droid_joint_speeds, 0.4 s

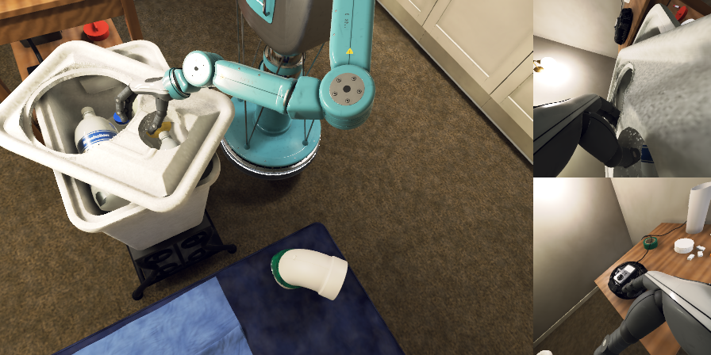R joints -18 65 53 123 77 -71 96, 455 -436 674, 53 67 -52, 56 -74 -38, 96, tips 15 -12 123, 21 106 124, 4 106 125. L joints 62 60 -76 115 24 -39 13, 549 227 454, 51 21 -84, -56 81 -14, 47, tips 15 -15 124, 21 -77 126, 4 -78 125. Torso joints 267. Camera 583 757 1135, -30 -36 -88, -87 47 10

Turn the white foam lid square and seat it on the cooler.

[0.00, 0.00, 0.00, 0.00, 0.00, 0.00, 0.00, 0.00, 0.000, 0.000, 0.000, 0.000, 0.000, 0.000, 0.000, 0.000, 0.000, 0.00, 0.00, 0.00, 0.00, 0.00, 0.00, 0.00, 0.63, 0.000, -0.007, 0.000, 0.000, 0.012, 0.000, 0.000, 0.013, 0.000, 0.000]
